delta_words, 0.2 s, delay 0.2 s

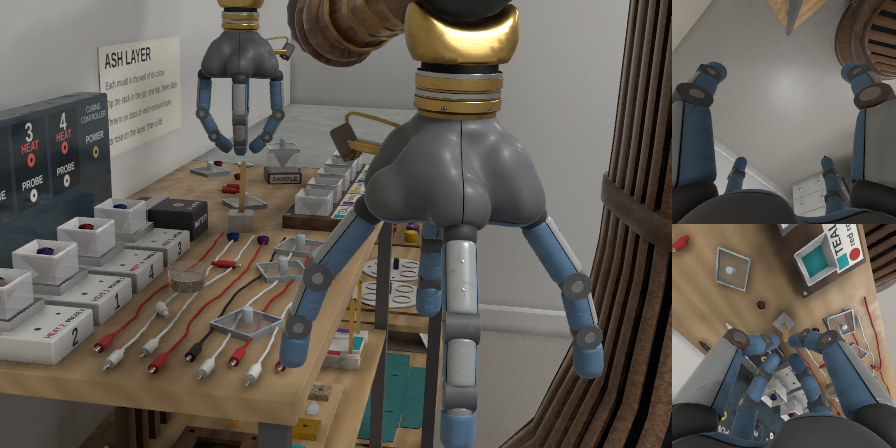R -150 248 1346, 0 100 0, 7 0 -100, 26, tips 0 -23 179, 23 0 179, 0 23 179, -23 0 179. L 86 260 568, 0 100 0, 2 0 100, 195, tips 0 110 179, 110 0 179, 0 -110 179, -110 0 179. Camera 399, 1 27 96, 100 -3 0

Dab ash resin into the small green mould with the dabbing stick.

R left 1 down 50 open 1t500500500i500500500m500500500r500500500
